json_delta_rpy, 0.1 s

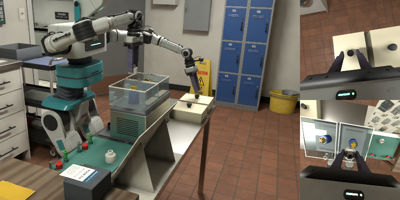R 417 -86 351, -1 -1 -100, -2 -100 1, 45. L 635 481 119, 34 -1 -94, -2 -100 0, 50. Base. Camera 1041 -1440 687, -34 88 -32, 93 37 3

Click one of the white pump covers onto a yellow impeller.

{"right": {"position": {"x": 3.8, "y": 28.0, "z": 2.2}, "grip": 0.23}}
